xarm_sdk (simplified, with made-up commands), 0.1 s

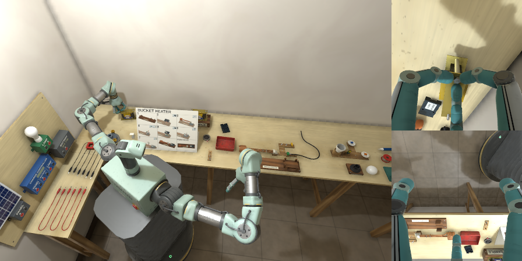R 330 -437 257, 0 0 -100, 0 100 0, 142, tips 0 -82 147, 71 41 147, -71 41 147. L 385 655 78, 0 0 -100, 13 99 0, 13, tips 0 14 133, 13 -7 133, -12 -7 132. Base. Camera -201 -574 1300, 50 40 -77, 61 -79 -2
right.set_servo_cartesian([329.5, -436.9, 256.5, 179.9, -0.1, 180.0])
right.set_gripper_position(850)
right.move_thumb(0.0, -81.8, 146.7)
right.move_index(70.7, 40.8, 146.7)
right.move_middle(-70.7, 40.8, 146.7)
left.set_servo_cartesian([385.1, 655.5, 78.3, 179.9, 0.1, 172.4])
left.set_gripper_position(76)
left.move_thumb(0.0, 14.2, 132.8)
left.move_index(12.9, -7.1, 133.1)
left.move_middle(-12.1, -7.3, 132.3)
base.move(0.0, 0.0, 0.0)

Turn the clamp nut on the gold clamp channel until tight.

right.set_servo_cartesian([329.5, -437.2, 256.2, 179.9, -0.1, 180.0])
left.set_servo_cartesian([385.7, 655.0, 78.1, 180.3, 0.4, 212.1])
left.set_gripper_position(74)
left.move_index(12.6, -7.0, 133.0)
left.move_middle(-11.9, -7.4, 132.3)
base.move(0.0, 0.1, 0.0)
